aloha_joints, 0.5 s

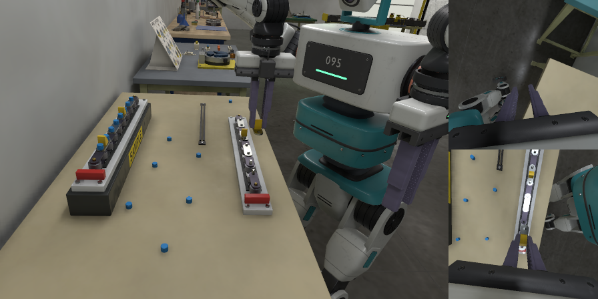R joints 124 18 -101 106 -58 83 22, 354 -26 181, 0 -1 -100, -87 50 0, 17. L joints 124 73 -101 118 -71 105 -44, 354 340 187, 0 0 -100, 100 0 0, 29. Torso joints 339. Base. Camera 831 528 479, -50 -73 -46, -84 54 5
[2.170, 1.281, -1.757, 2.055, -1.237, 1.838, -0.773, 0.23, 2.169, 0.315, -1.763, 1.854, -1.017, 1.442, 0.392, 0.13, 0.339, 0.000, 0.000, 0.000]

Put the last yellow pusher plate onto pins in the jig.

[2.170, 1.282, -1.756, 2.055, -1.237, 1.838, -0.773, 0.23, 2.023, 0.302, -1.892, 1.956, -1.217, 1.262, 0.483, 0.06, 0.339, 0.000, 0.000, 0.000]
